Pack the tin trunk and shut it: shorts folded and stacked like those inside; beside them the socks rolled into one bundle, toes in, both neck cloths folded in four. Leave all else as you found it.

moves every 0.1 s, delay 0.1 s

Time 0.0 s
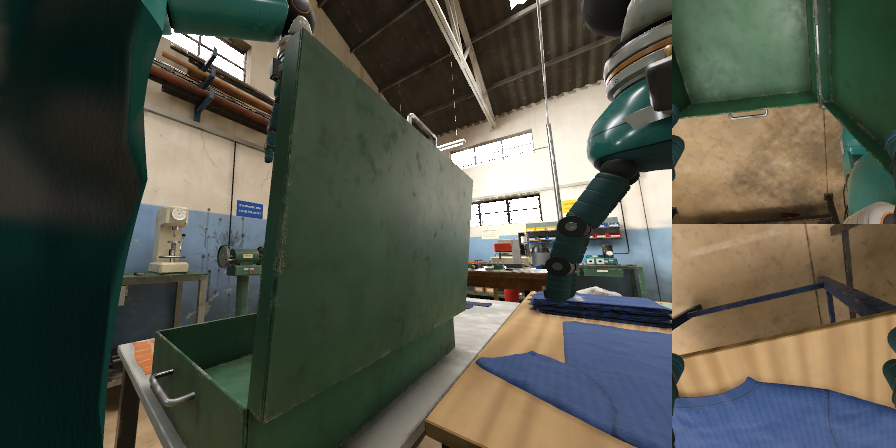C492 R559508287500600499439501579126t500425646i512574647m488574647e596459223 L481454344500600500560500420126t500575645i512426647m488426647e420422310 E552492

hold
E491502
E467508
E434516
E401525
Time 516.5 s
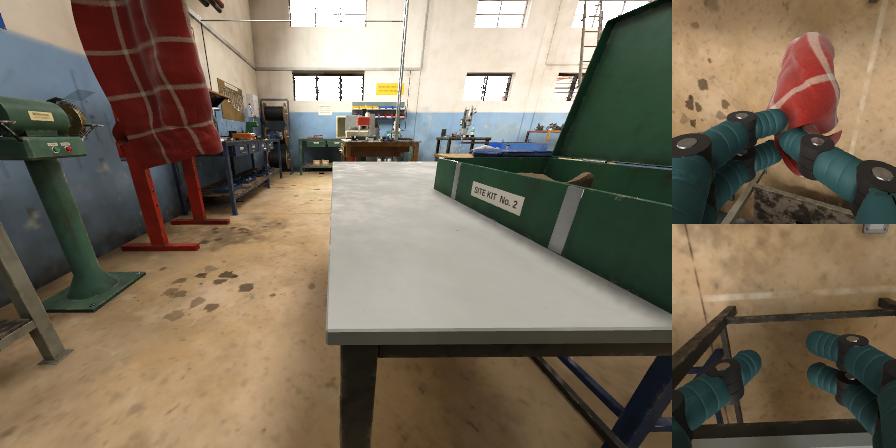C520 R619534261500600500400500499029t500477645i512522647m488523646e627434199 L443448329499595531500531405000t500506644i512494645m488493646e389426273 E500520

hold
hold
hold
hold
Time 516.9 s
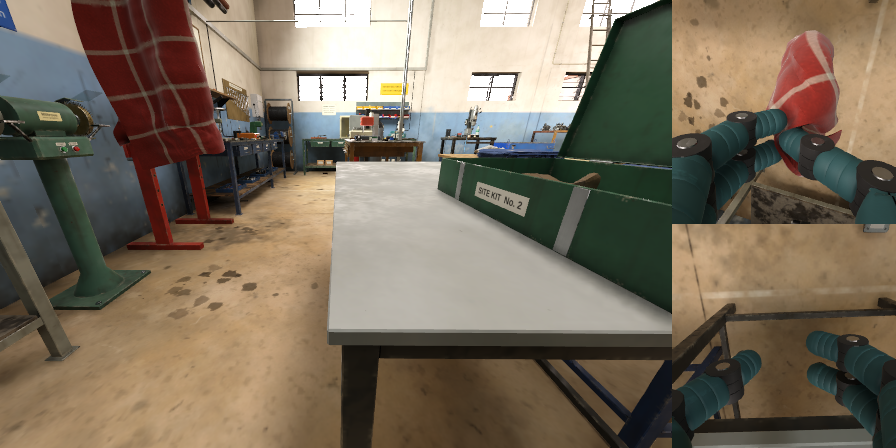C520 R619534261500600500400500499029t500477645i512522647m488523646e628434199 L443448329499595531500531405000t500506644i512494645m488493646e389426273 E500520

hold
hold
hold
hold
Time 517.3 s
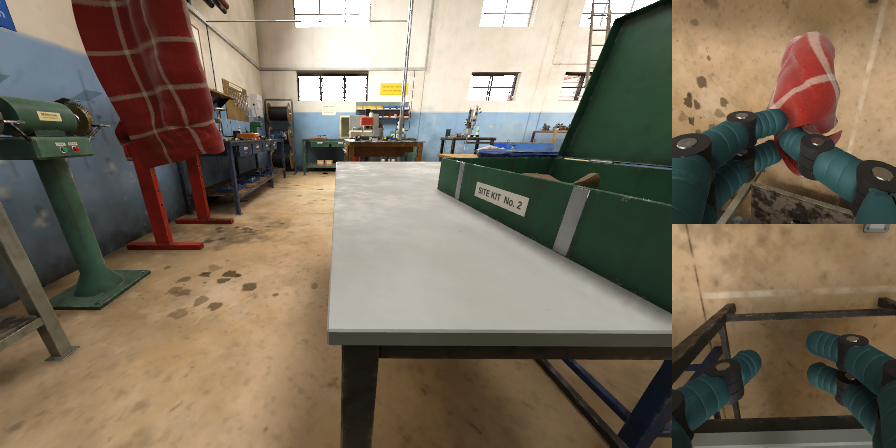C520 R619534261500600500400500499029t500477645i512522647m488523646e627434199 L443448329499595531500531405000t500506644i512494645m488493646e389426273 E500520

hold
hold
hold
hold
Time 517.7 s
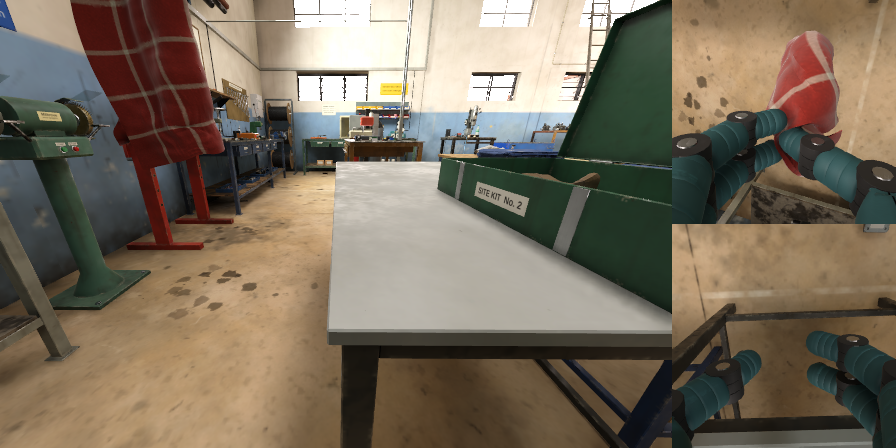C520 R619534261500600500400500499029t500477645i512522647m488523646e628434199 L443448329499595531500531405000t500506644i512494645m488493646e389426273 E500520

hold
hold
hold
hold
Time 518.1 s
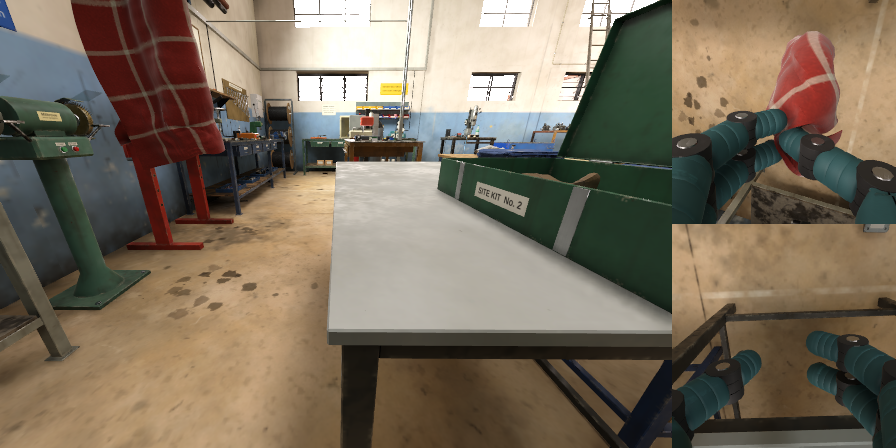C520 R619534261500600500400500499029t500477645i512522647m488523646e628434199 L443448329499595531500531405000t500506644i512494645m488493646e389426273 E500520

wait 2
B500498500
B500496500
B500494500
B501492500
B501489500
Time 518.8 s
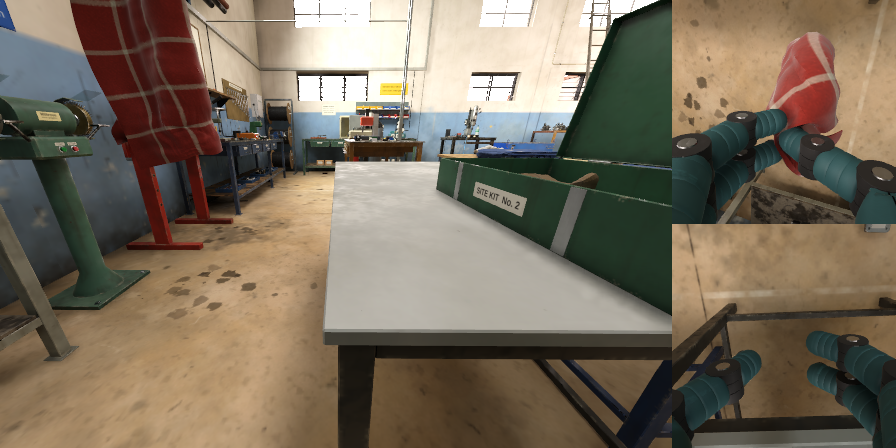C520 R619534261500600500400500499029t500477645i512522647m488523646e628434199 L443448329499595531500531405000t500506644i512494645m488493646e389426273 E500520

B501486500
B500484500
B500483500
B501481500
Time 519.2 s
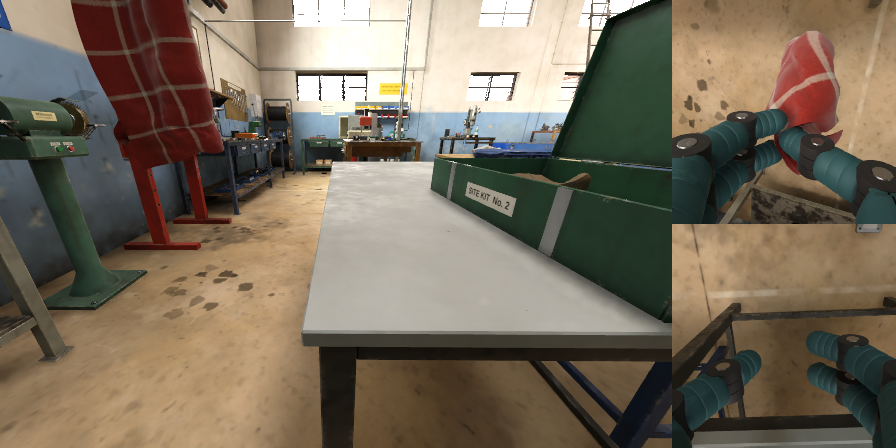C520 R619534261500600500400500499029t500477645i512522647m488523646e628434199 L443448329499595531500531405000t500506644i512494645m488493646e389426273 E500520

B501479500
B501476500
B501475500
B502473500
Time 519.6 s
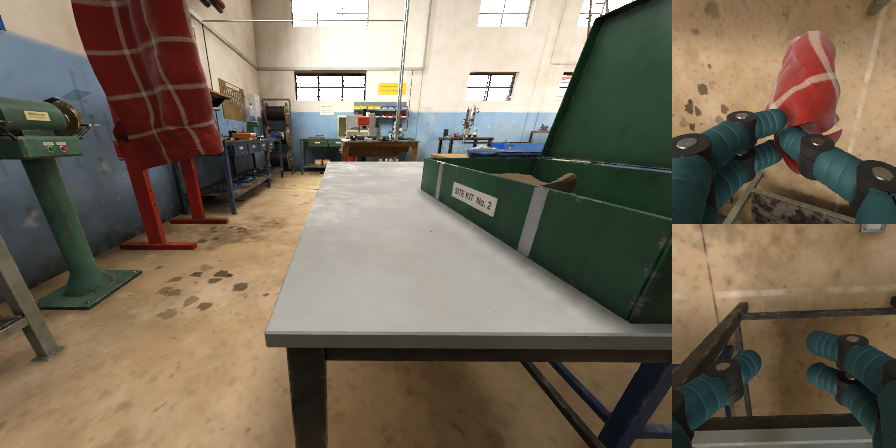C520 R619534261500600500400500499029t500477645i512522647m488523646e628434199 L443448329500595531500531405000t500506644i512494645m488493646e389426273 E500520

B502471500
B502469500
B501468500
B501467500
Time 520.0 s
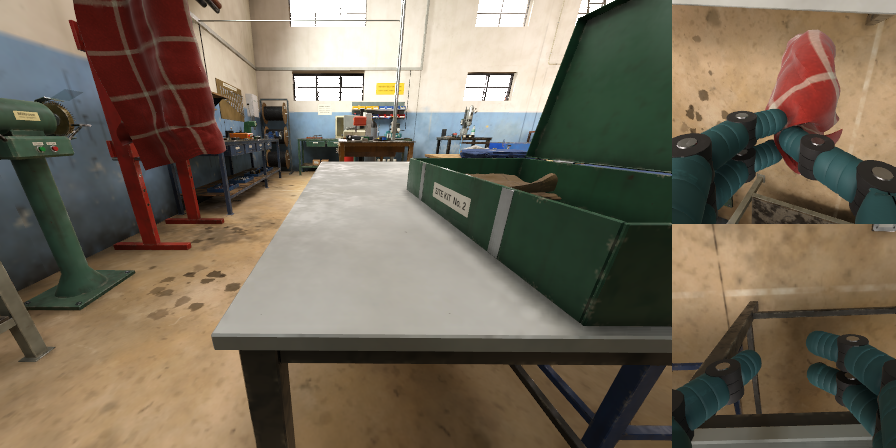C520 R619534261500600500400500499029t500477645i512522647m488523646e628434199 L443448329500595531500531405000t500506644i512494645m488493646e389426273 E500520

B501466500
B502464500
B502463500
B502462500
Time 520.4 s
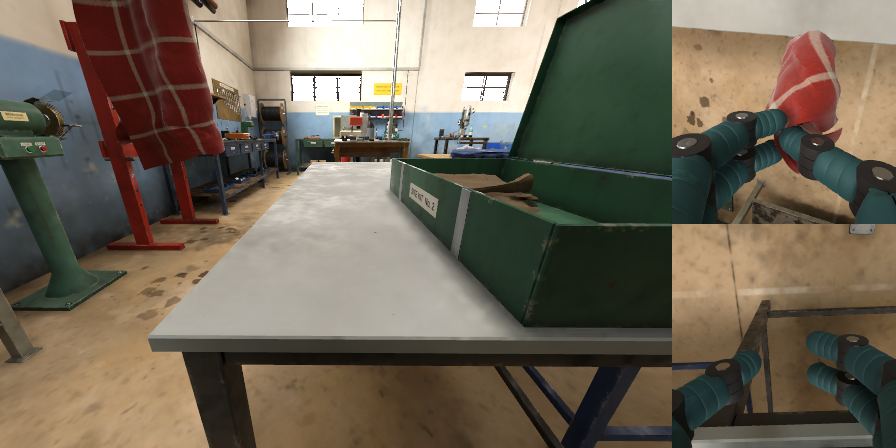C520 R619534261500600500400500499029t500477645i512522647m488523646e628434199 L443448329500595531500531405000t500506644i512494645m488493646e389426273 E500520

B502462500
B502461500
B502460500
B502460500
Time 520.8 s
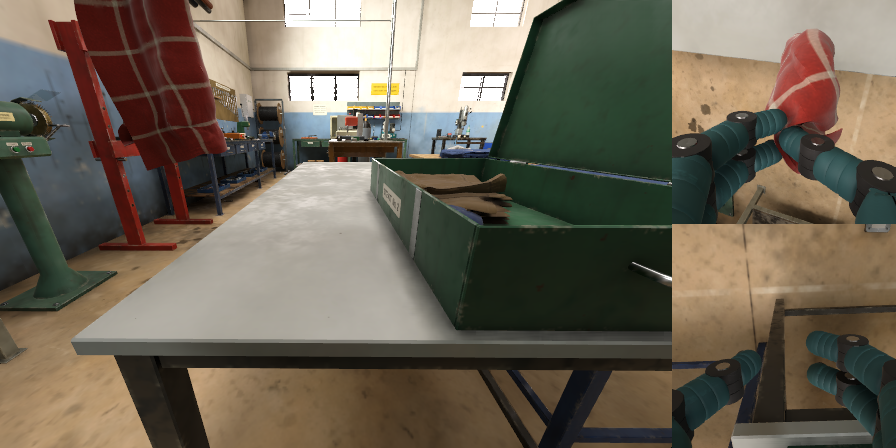C520 R619534261500600500400500499029t500477645i512522647m488523646e628434199 L443448329500595531500531405000t500506644i512494645m488493646e389426273 E500520

B502459499
B502459499
B502460500
B502460500
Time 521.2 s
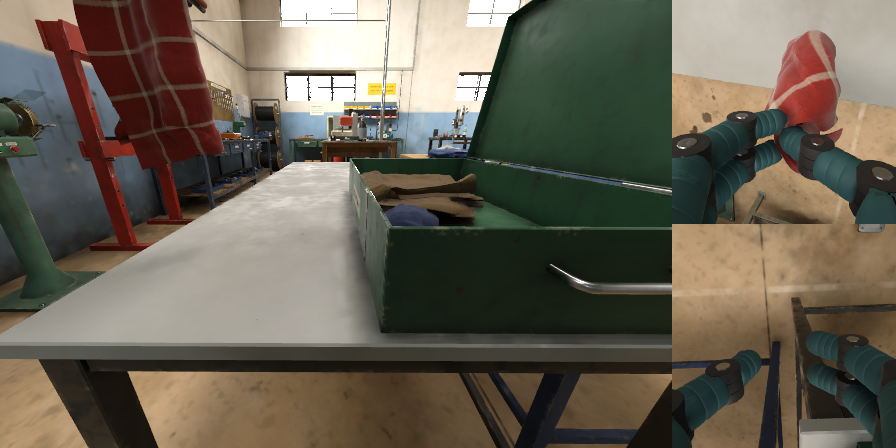C520 R619534261500600500400500499029t500477645i512522647m488523646e627434199 L443448329499595531500531405000t500506644i512494645m488493646e389426273 E500520

B501460500
B501460500
B502460500
B502461500
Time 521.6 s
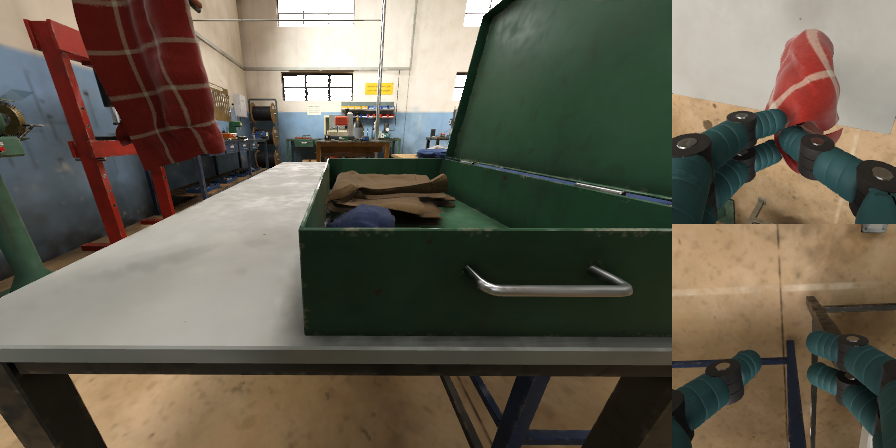C520 R619534261500600500400500499029t500477645i512522647m488523646e627434199 L443448329499595531500531405000t500506644i512494645m488493646e389426273 E500520

B502462500
B502464500
B502464500
B502465500
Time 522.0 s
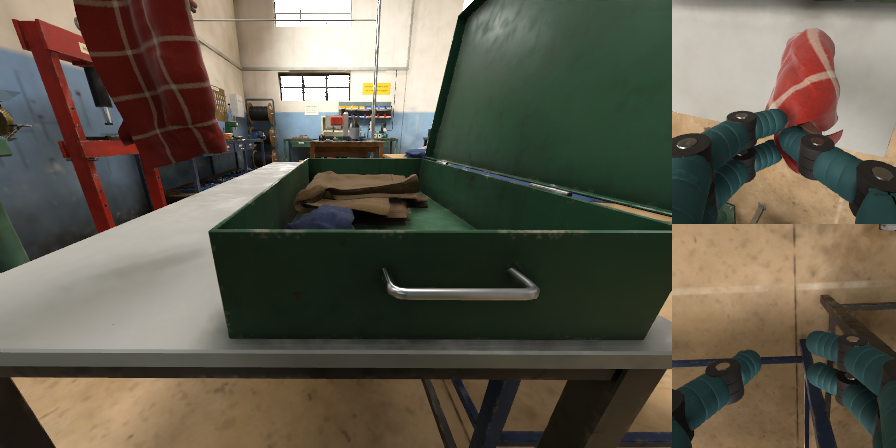C520 R619534261500600500400500499029t500477645i512522647m488523646e627434199 L443448329499595531500531405000t500506644i512494645m488493646e389426273 E500520

B501466500
B501468500
B501470500
B502471500
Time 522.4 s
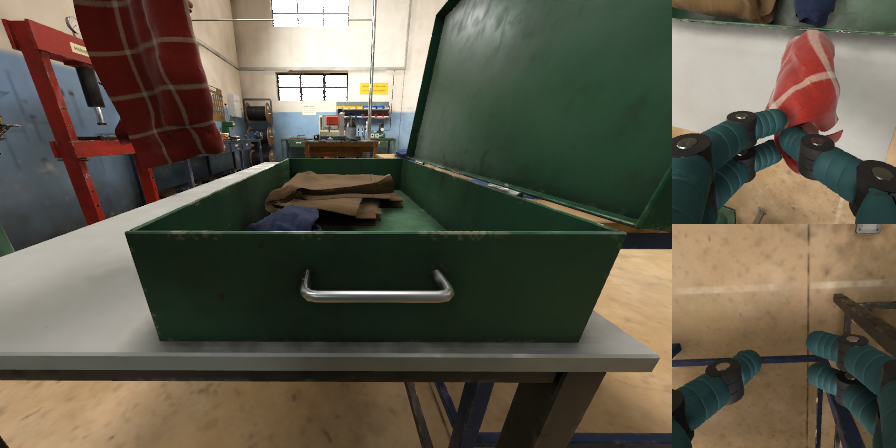C520 R619534261500600500400500499029t500477645i512522647m488523646e627434199 L443448329499595531500531405000t500506644i512494645m488493646e389426273 E500520

B502472500
B501474500
B501476500
B501478500
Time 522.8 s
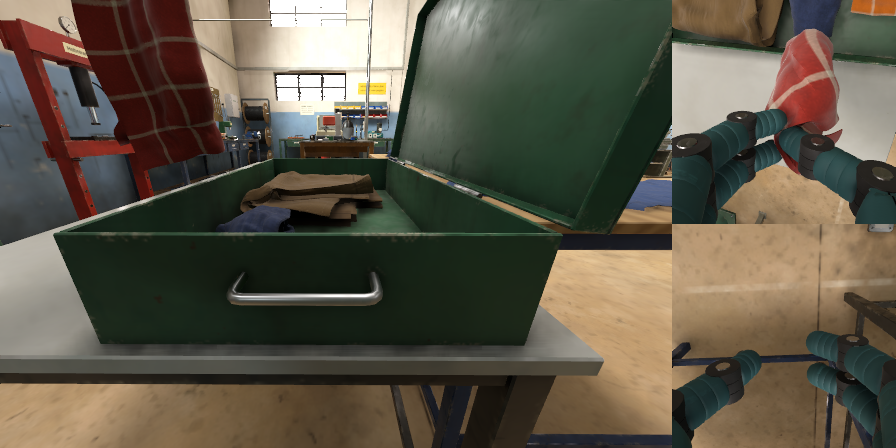C520 R619534261500600500400500499029t500477645i512522647m488523646e627434199 L444448329499595531500531405000t500506644i512494645m488493646e389426273 E500520

B501480500
B501483500
B501485500
B500487500
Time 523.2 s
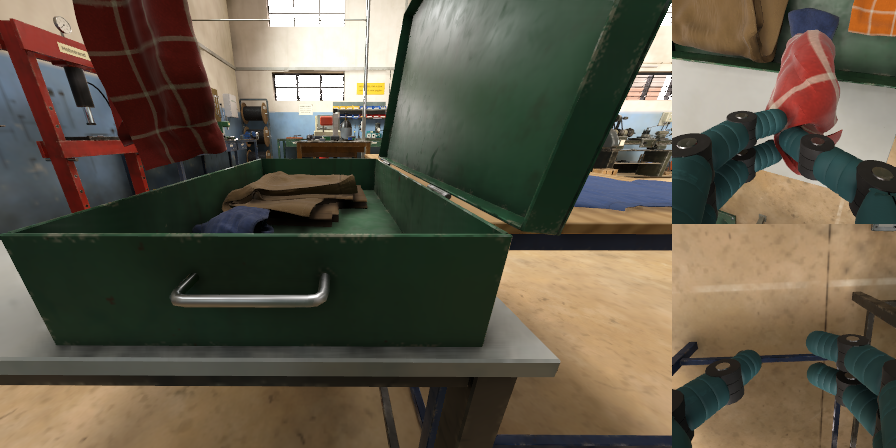C520 R619534261500600500400500499029t500477645i512522647m488523646e627434199 L444448329499595531500531405000t500506644i512494645m488493646e389426273 E500520

B500488500
B501490500
B501493500
B500496500
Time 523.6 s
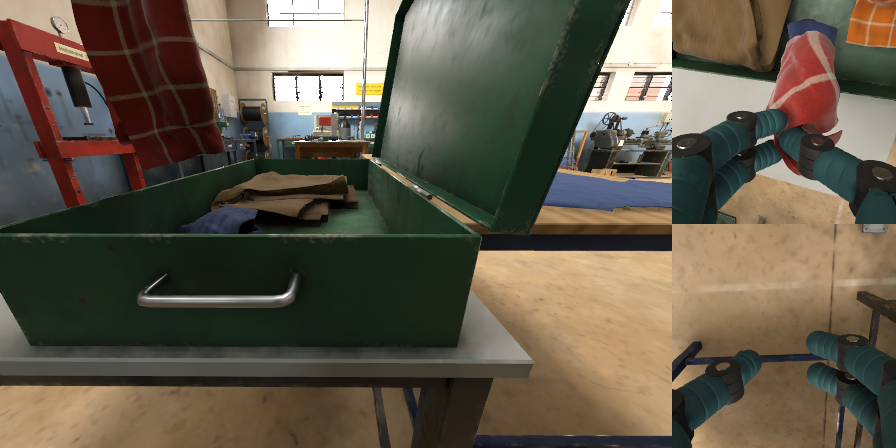C520 R619534261500600500400500499029t500477645i512522647m488523646e627434199 L444448329499595531500531405000t500506644i512494645m488493646e389426273 E500520

hold
hold
hold
hold
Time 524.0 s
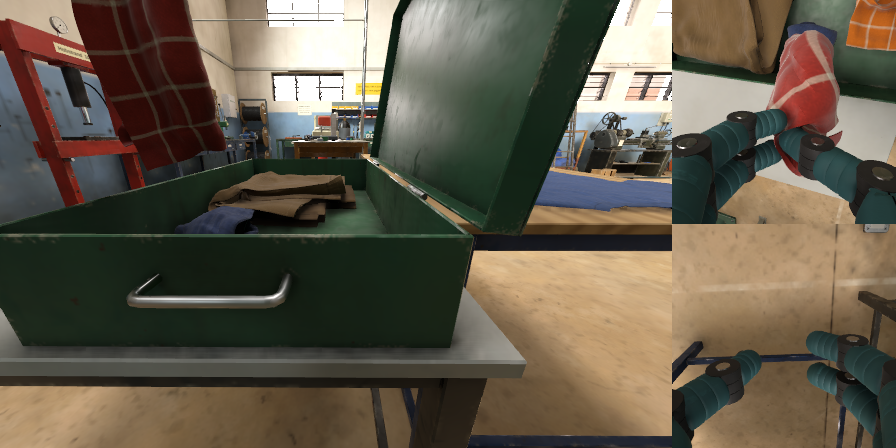C520 R619534261500600500400500499029t500477645i512522647m488523646e628434199 L443448329499595531500531405000t500506644i512494645m488493646e389426273 E500520

hold
hold
hold
hold
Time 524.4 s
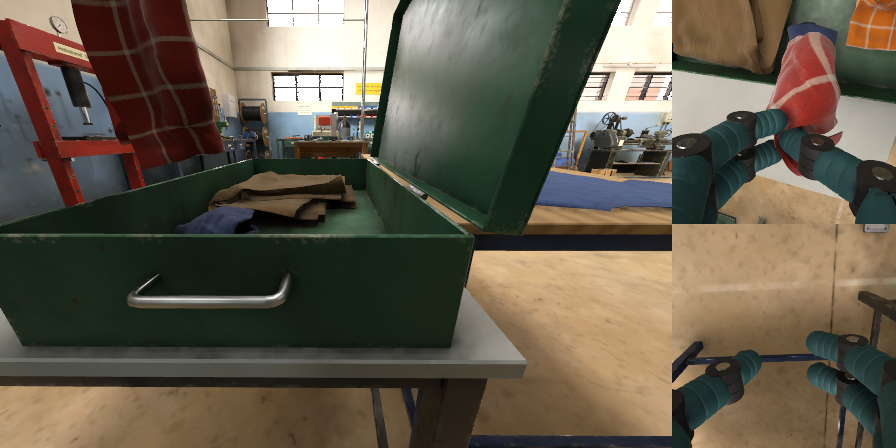C520 R619534261500600500400500499029t500477645i512522647m488523646e628434199 L443448329499595531500531405000t500506644i512494645m488493646e389426273 E500520

hold
hold
hold
hold
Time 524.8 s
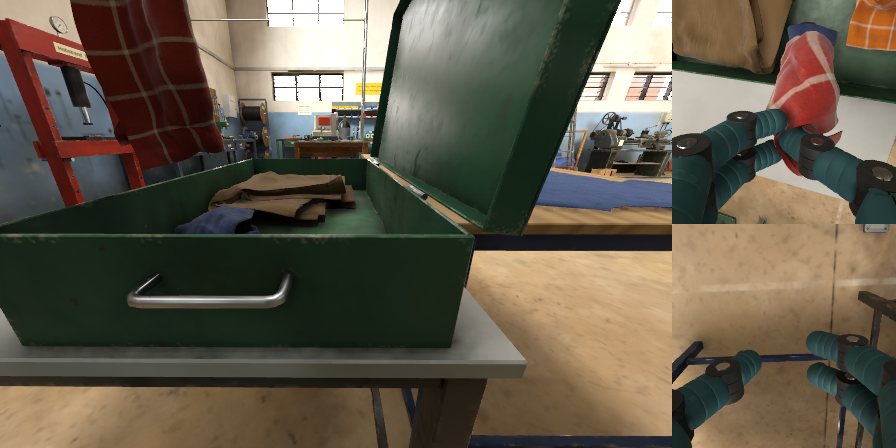C520 R619534261500600500400500499029t500477645i512522647m488523646e628434199 L443448329499595531500531405000t500506644i512494645m488493646e389426273 E500520

hold
hold
hold
hold
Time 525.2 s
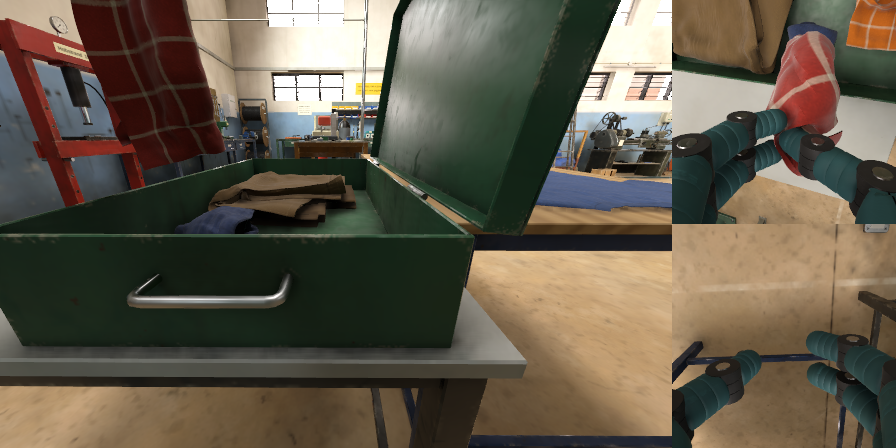C520 R619534261500600500400500499029t500477645i512522647m488523646e628434199 L443448329499595531500531405000t500506644i512494645m488493646e389426273 E500520

hold
L506501498
L513501495499500500500
L522502491
L527502489499500500500
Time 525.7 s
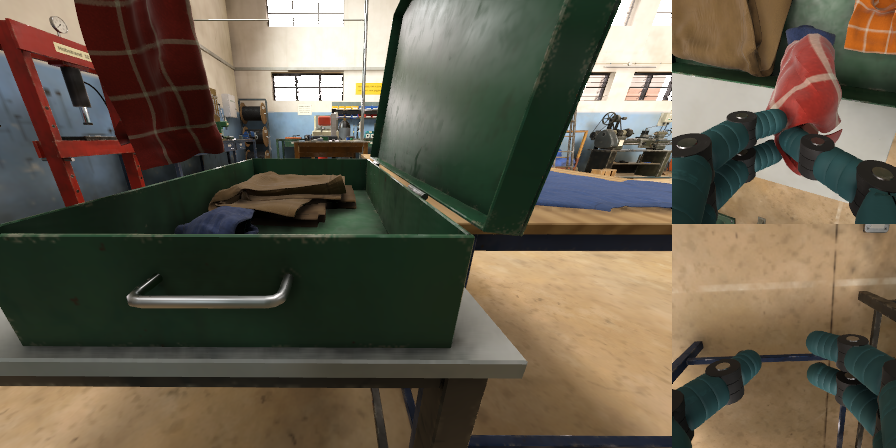C520 R619534261500600500400500499029t500477645i512522647m488523646e628434199 L446448328500595530501530405000t500506644i512494645m488493646e390426274 E500520

L529503489498501500500
L530503489
L530503488498500500500
L530502488e518491507
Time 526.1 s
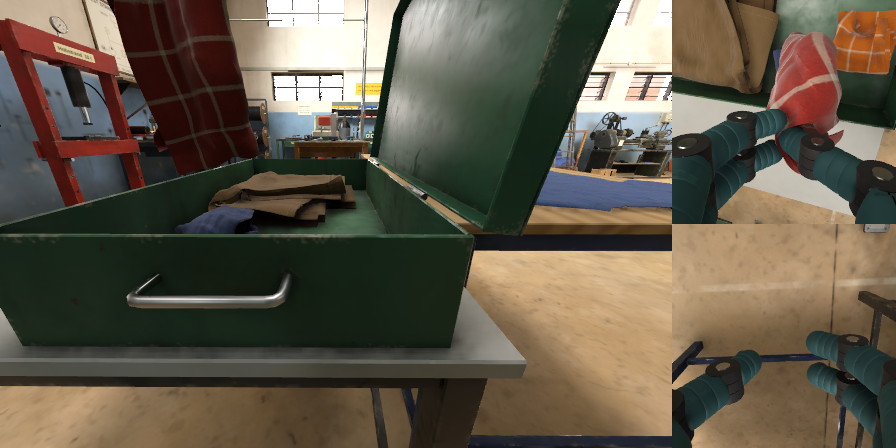C520 R619534261500600500400500499029t500477645i512522647m488523646e628434199 L458449323500596528500528404000t500506644i512494645m488493646e396424278 E500520

L530502488499500500500
L529503488498501500500
L529504489
L529505489
